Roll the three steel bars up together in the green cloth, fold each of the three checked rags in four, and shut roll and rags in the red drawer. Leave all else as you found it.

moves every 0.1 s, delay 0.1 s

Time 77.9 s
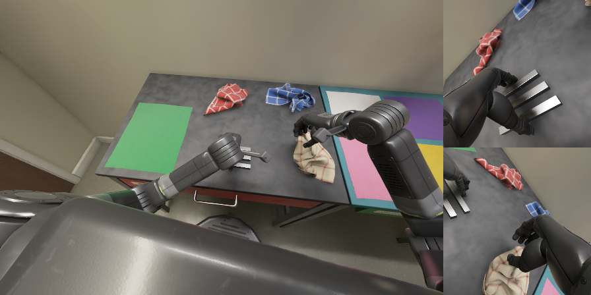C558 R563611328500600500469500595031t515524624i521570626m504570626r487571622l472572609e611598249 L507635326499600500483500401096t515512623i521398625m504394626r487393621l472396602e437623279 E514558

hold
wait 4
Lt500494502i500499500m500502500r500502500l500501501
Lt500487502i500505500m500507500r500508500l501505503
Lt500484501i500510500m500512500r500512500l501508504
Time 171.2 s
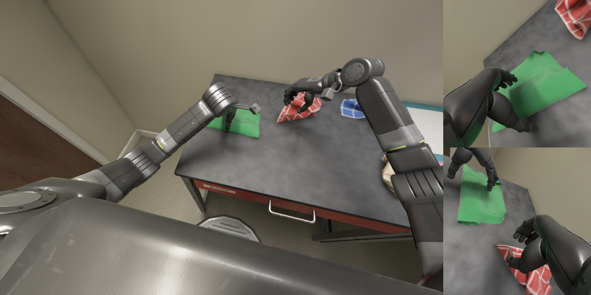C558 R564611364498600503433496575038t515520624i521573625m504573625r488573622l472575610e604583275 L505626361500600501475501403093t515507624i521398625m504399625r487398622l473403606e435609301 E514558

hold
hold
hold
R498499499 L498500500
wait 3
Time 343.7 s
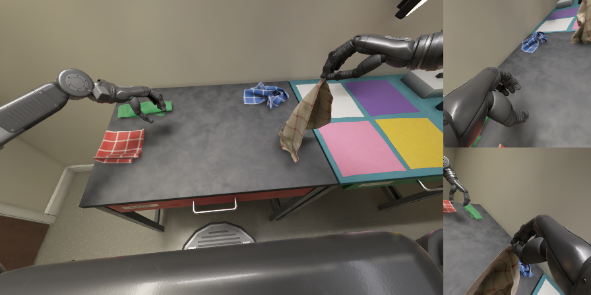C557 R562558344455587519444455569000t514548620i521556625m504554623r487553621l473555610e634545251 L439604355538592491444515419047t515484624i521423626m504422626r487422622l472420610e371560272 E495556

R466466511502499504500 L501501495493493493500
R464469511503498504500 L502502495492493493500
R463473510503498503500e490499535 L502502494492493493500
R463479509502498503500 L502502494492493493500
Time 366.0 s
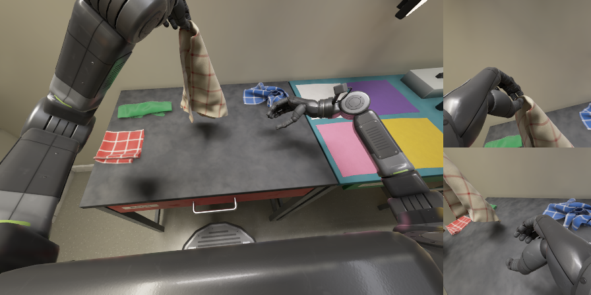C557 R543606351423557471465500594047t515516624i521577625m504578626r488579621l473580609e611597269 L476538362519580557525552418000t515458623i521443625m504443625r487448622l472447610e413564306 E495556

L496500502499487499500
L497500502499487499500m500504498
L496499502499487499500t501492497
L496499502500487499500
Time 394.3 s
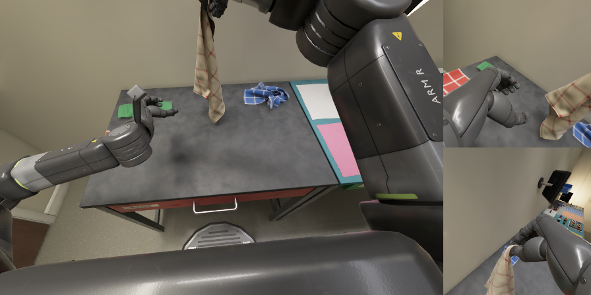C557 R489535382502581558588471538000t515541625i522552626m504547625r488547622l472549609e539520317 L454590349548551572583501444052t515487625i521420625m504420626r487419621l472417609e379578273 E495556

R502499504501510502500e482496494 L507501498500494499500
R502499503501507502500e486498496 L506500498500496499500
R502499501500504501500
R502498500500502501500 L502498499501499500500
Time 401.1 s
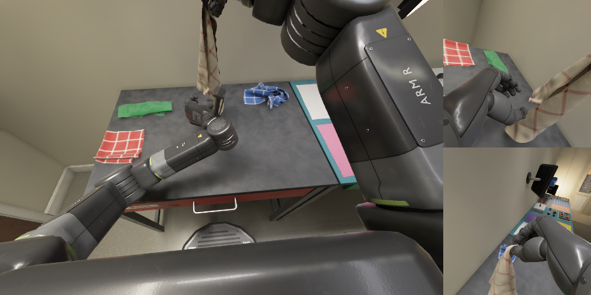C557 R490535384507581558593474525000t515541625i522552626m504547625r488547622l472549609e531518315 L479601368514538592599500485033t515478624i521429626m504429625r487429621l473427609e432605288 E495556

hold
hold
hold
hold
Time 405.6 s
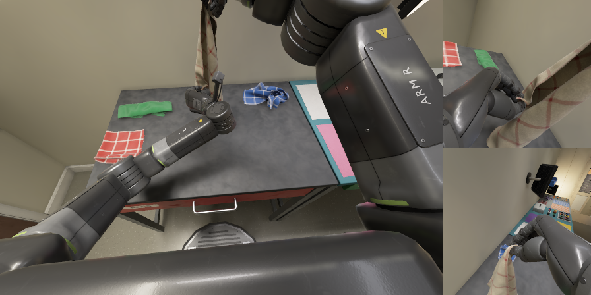C557 R490535384507581558593474525000t515541625i522552626m504547625r488547622l472549609e531518315 L478599381514538592599500485002t515465624i521447626m504448625r487449622l472447609e434600292 E495556

Lt500495500i500506499m500505500l501503500
Lt500493500
Lt500492499
L500498499i500503499
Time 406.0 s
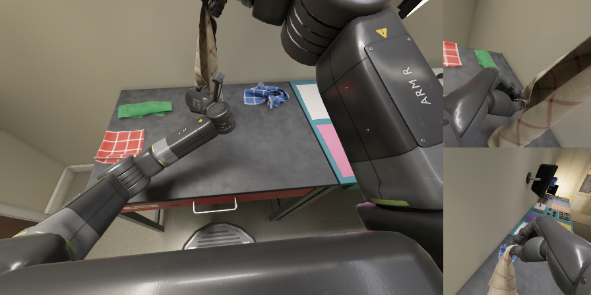C557 R490535384507581558593474525000t515541625i522552626m504547625r488547622l472549609e531518315 L478599381514538592599500485000t514463626i521450625m504453626r487453622l473451610e434600292 E495556

Lt502488496i499506498m500503499
Lt503483494i499509497m501504498
Lt503481493i499510496m501504498
hold
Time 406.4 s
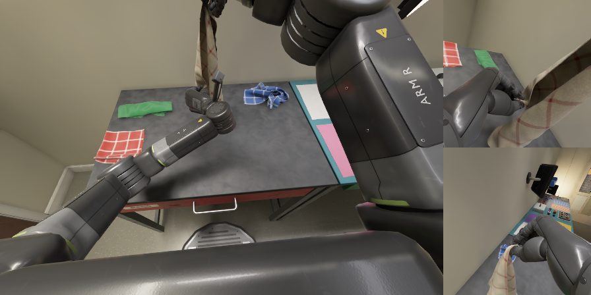C557 R490535384507581558593474525000t515541625i522552626m504547625r488547622l472549609e531518315 L478599381514538592599500485000t514462625i522450625m504455625r487453622l473451609e434600292 E495556

hold
hold
hold
hold
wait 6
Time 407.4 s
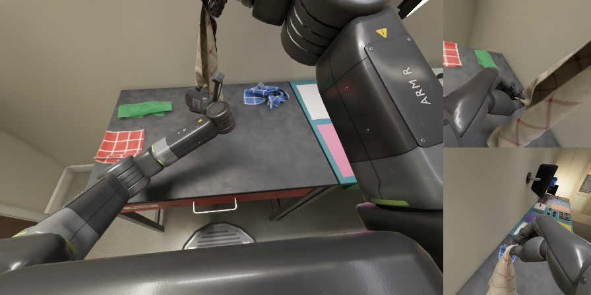C557 R490535384507581558593474525000t515541625i522552626m504547625r488547622l472549609e531518315 L478599381514538592599500485000t514460625i523450626m505455625r487453622l473451609e434600292 E495556

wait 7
R502499498499497499500 L495498498499502502500
R504500498499494498500 L490496497497505503500
R505501497498491497500 L483493496495509505500
R506503497498488496500e523495503 L480490495493511507500
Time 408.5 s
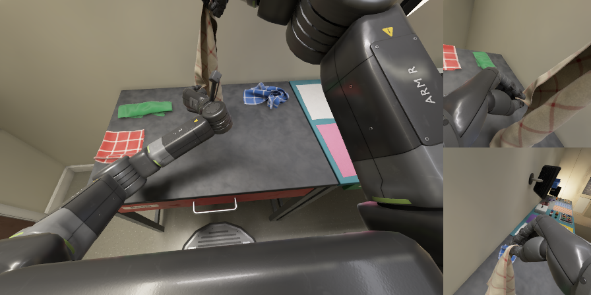C557 R490535384505581558591473530000t515541625i522552626m504547625r488547622l472549609e533518315 L476598380516540590598502481000t514460625i523450626m505455625r487453622l473451609e431600292 E495556

R506503497497487496500e525491501 L477488495492513508500e461490498
R507503498497486495500e525491500 L477488495492513508500e461488497
R507503497497487496500 L478488495492513507500e463486496
R507505497496487496500 L480488495492512507500
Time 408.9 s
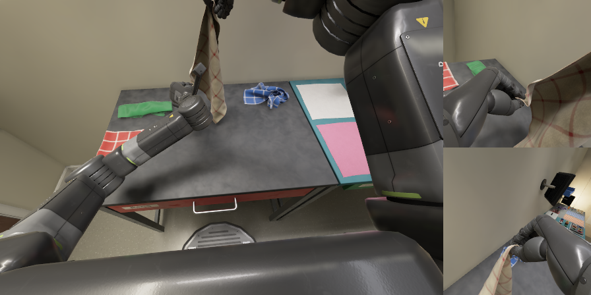C557 R492537383501583556583469546000t515541625i522552626m504547625r488547622l472549609e542515316 L468595378526551582593508465000t514459625i523450626m505455625r487453622l473451609e418597291 E495556

R507504498496487496500 L480486496492512507500
R506504498497486495500 L481486497492513508500
R506504498497486495500 L482485498493513508500
R506505498497486496500 L483485498492513508500
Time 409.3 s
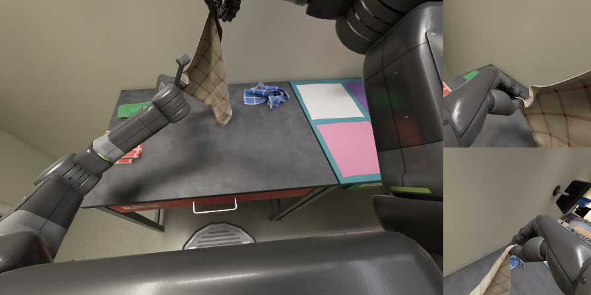C557 R494539383496586552572466561000t515541625i522552626m504547625r488547622l472549609e551515317 L461591377533562571585512449000t514459624i523450626m504455625r487453622l473451609e406592289 E495556

R506505498497487496500 L484485498492512507500
R506505498497487496500 L485484499492512508500
R506505498498487495500 L486484499494512509500e480478499
R506506499499487495500 L487483499497511511500e481477499
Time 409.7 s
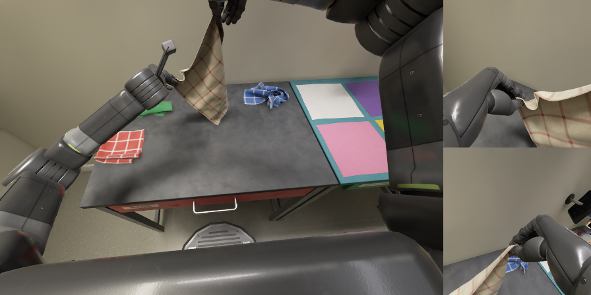C557 R496541382493588547558465573000t515541625i522552626m504547625r488547622l472549609e559516317 L455586376537572559575514435000t514459624i523450626m504454625r487453622l473451609e397585288 E495556

R506506499499488495500 L487483499498510513500
R505506498499488495500 L489482499499510514500
R505506498500488495500 L489482499499510514500
R506507498500488495500 L490481499499510514500
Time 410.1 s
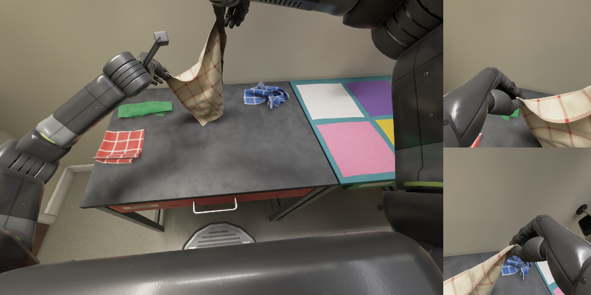C557 R498544382492589545543463582000t515541625i522552626m504547625r488547622l472549609e566517316 L449580376532579552562524425000t514458624i523450626m504454625r487453622l473451609e391577288 E495556

R506507499500488495500 L490480499499510513500
R505507498500489495500 L490479499499510513500
R505508499500489495500 L490479499499509513500
R504508498500488494500 L491478500500509514500
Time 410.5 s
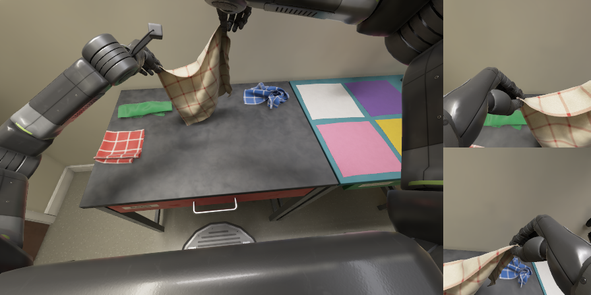C557 R499547382491590544528460588000t515541625i522552626m504547625r488547622l472549609e572519316 L445573376524585547547532418000t514458624i523450626m504454625r487453622l473451609e387570287 E495556

R505509499500488494500 L492477500500509514500
R505509499500488495500 L492476499500510514500
R505509499500488495500 L493476499499510514500
R505508498500489495500 L494476499499510513500
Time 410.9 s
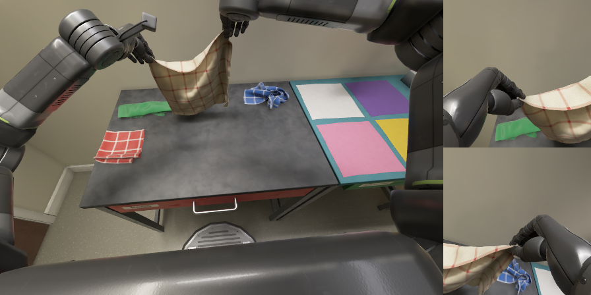C557 R501551382491590542511459591000t515541625i522552626m504547625r488547622l472549609e578521315 L441565376514589544530539413000t514458624i523450626m504454625r487453622l473451609e385563287 E495556

R504508498500489495500 L495477499499509512500
R504507499500490496500 L495479499499508511500e496482500
R503506499500492497500 L497483499500506509500
R503504499500495498500 L498487499500505507500
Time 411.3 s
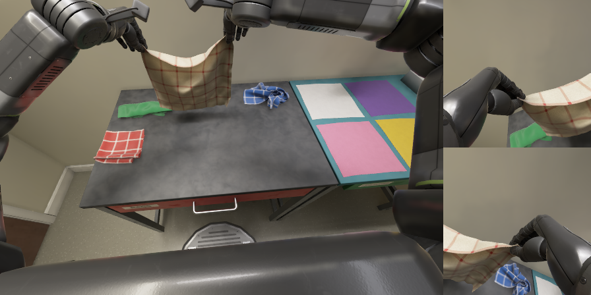C557 R502554382491591541496459591000t515541625i522552626m504547625r488547622l472549609e583523314 L439557376504591542514541410000t514457624i523450626m504454625r487453622l473451609e384557288 E495556

R501502499500497499500 L500492499
hold
hold
hold
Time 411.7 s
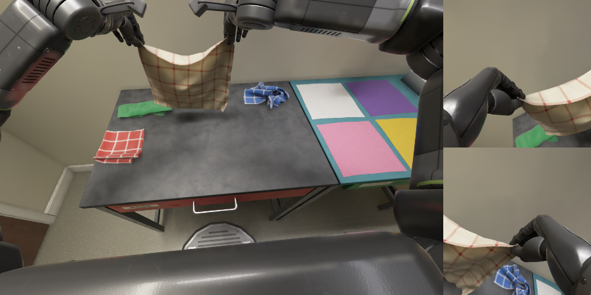C557 R502555382491591540492459591000t515541625i522552626m504547625r488547622l472549609e584524313 L438555376502591541509541409000t514457624i523450626m504453625r487453622l473451609e383554288 E495556

hold
hold
R501498498 L501499498
hold
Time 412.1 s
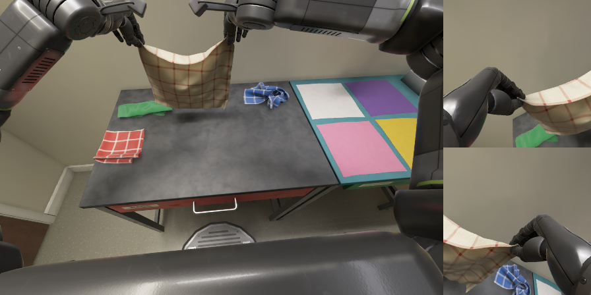C557 R502555382491591540492459591000t515541625i522552626m504547625r488547622l472549609e584524313 L438555376502591541509541409000t514457624i523450626m504453625r487453622l473451609e383554288 E495556

L501499498
R500498499
R500498499500500499500
hold
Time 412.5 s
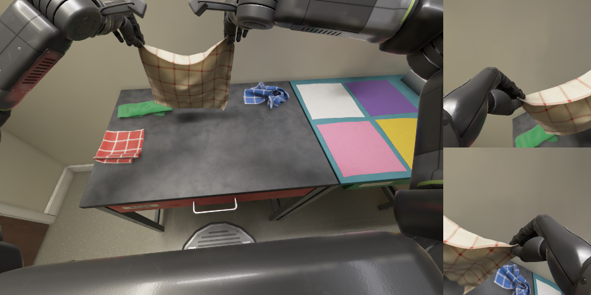C557 R502555382491591540492459591000t515541625i522552626m504547625r488547622l472549609e584524313 L438555376502591542509541409000t514457624i523450626m504453625r487453622l473451609e383554288 E495556

hold
hold
hold
hold
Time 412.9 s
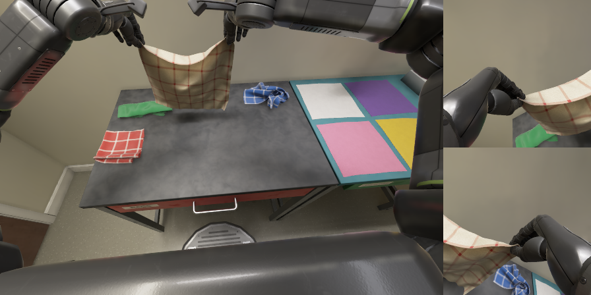C557 R502555382492591540491459591000t515541625i522552626m504547625r488547622l472549609e584524313 L438555376502591541509541409000t514457624i523450626m504453625r487453622l473451609e383554288 E495556

hold
hold
hold
hold
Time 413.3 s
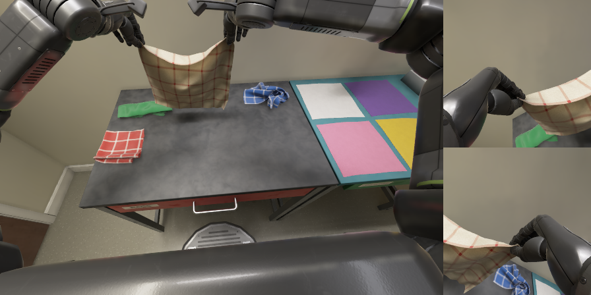C557 R502555382492591540491459591000t515541625i522552626m504547625r488547622l472549609e584524313 L438555376502591541509541409000t514457624i523450626m504453626r487453622l473451609e383554288 E495556

hold
hold
hold
hold
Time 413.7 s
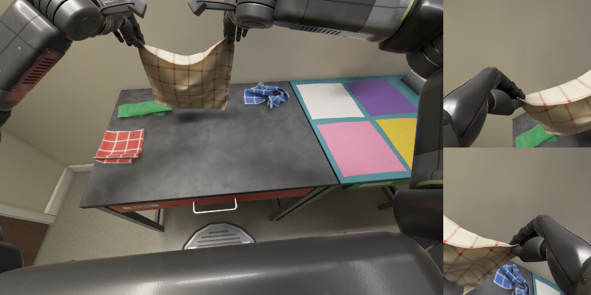C557 R502555382492591540491459591000t515541625i522552626m504547625r488547622l472549609e584524313 L438555376502591541509541409000t514457624i523450626m504453626r487453622l473451609e383554288 E495556

hold
hold
hold
hold
hold
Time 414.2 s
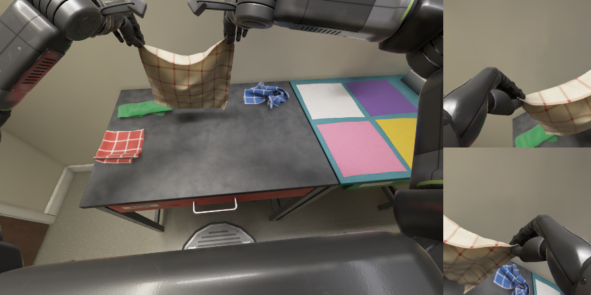C557 R502555382492591540491459591000t515541625i522552626m504547625r488547622l472549609e584524313 L438555376502591541509541409000t514457624i523450626m504453626r487453622l473451609e383554288 E495556

hold
hold
hold
hold
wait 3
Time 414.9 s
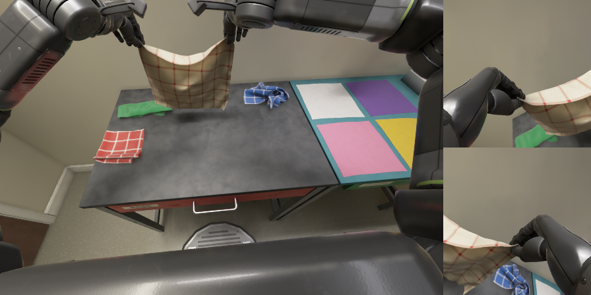C557 R502555382492591540491459591000t515541625i522552626m504547625r488547622l472549609e584524313 L438555376502591541509541409000t514457624i523450626m504453626r487453622l473451609e383554288 E495556

hold
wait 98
R505504502 L501503501
R508509505 L500508504
R512516507e508508499 L500516506
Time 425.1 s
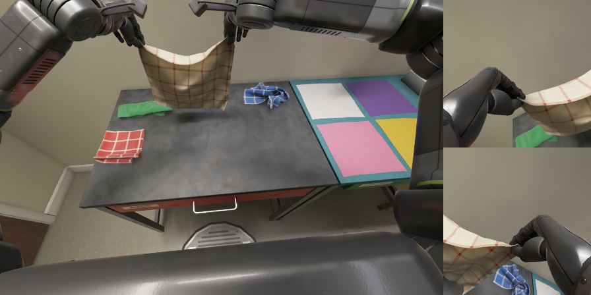C557 R503556382492591540491459591000t515541625i522552626m504547625r488547622l472549609e584524313 L438556376502591542509541409000t514457624i523450626m504453626r487453622l473451609e383554288 E495556

R513519506e508509499 L500520505
R511522502e508510499 L501522501
R507523497e506512500 L501522497
R504523491e505511500 L501522491
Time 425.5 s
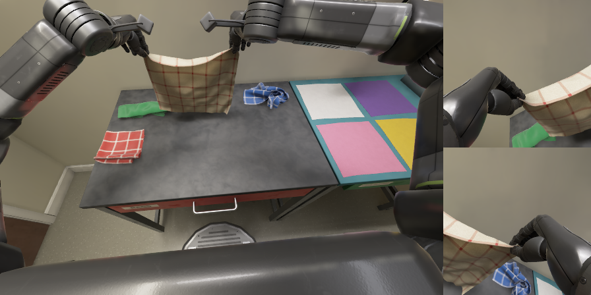C557 R507564384492591540491459591000t515541625i522552626m504547625r488547622l472549609e587528313 L438564378502591541509541409000t514457624i523450626m504453626r487453622l473451609e383558287 E495556

R502523485 L501523485
R502521481 L501521481
R502519479499500500500 L502519479499500500500
R503516478 L502516478
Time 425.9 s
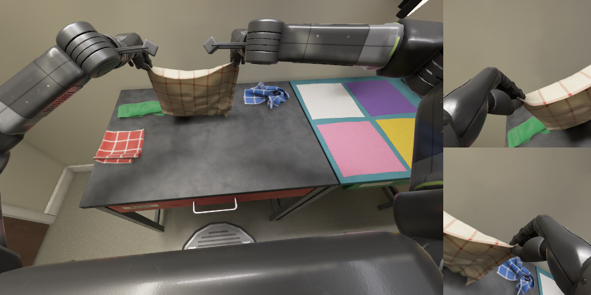C557 R508572379492591540491459591000t515541625i522552626m504547625r488547622l472549609e589532313 L439572373502591542509541409000t514457624i523450626m504453626r487453622l473451609e381562283 E495556

R502514477498500500500 L503515477498500500500
R503514475498500500500 L503514475498500500500
R503513475498500500500e504504498 L503512475497500500500
R503513475497500500500e504503498 L503513475497500500500
